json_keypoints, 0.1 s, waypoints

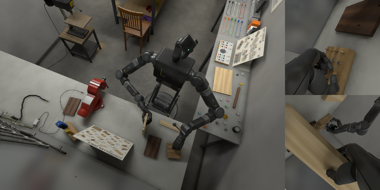R 477 16 164, 96 28 2, -28 95 -14, 9, tips 17 38 124, 25 63 125, 4 61 124, -13 59 121, -28 61 109. L 488 338 39, 14 24 -96, -97 21 -9, 5, tips 17 -32 106, 18 -61 108, 6 -43 74, -10 -40 66, -22 -40 59. Base. Camera 725 145 1380, -35 -21 -91, -51 86 -1
{"right": {"points": [362.3, -18.5, 161.2, 481.3, 2.0, 166.2, 473.4, 29.2, 162.2], "thumb": [16.6, 38.5, 123.9], "index": [24.6, 62.8, 124.6], "middle": [3.8, 61.3, 124.2], "ring": [-12.7, 59.0, 120.8], "little": [-27.9, 60.7, 108.7]}, "left": {"points": [471.4, 309.0, 154.2, 475.9, 340.7, 37.8, 500.4, 335.5, 40.1], "thumb": [17.3, -32.3, 106.5], "index": [18.3, -61.3, 108.3], "middle": [6.0, -43.5, 74.4], "ring": [-9.6, -40.4, 65.6], "little": [-21.6, -39.6, 59.3]}, "base": [0.0, 0.0, 0.000]}

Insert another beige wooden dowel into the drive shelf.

{"right": {"points": [362.2, -19.7, 155.9, 480.1, 4.4, 159.1, 474.6, 23.4, 156.3], "thumb": [20.4, 76.8, 101.9], "index": [20.6, 40.8, 115.6], "middle": [4.4, 54.5, 121.1], "ring": [-11.4, 55.8, 120.2], "little": [-27.8, 61.1, 108.6]}, "left": {"points": [471.9, 309.7, 143.1, 476.4, 340.4, 26.5, 500.4, 335.3, 28.7], "thumb": [17.4, -32.3, 106.0], "index": [18.3, -60.9, 107.4], "middle": [6.0, -43.5, 74.5], "ring": [-9.6, -40.4, 65.0], "little": [-21.3, -39.7, 58.7]}}
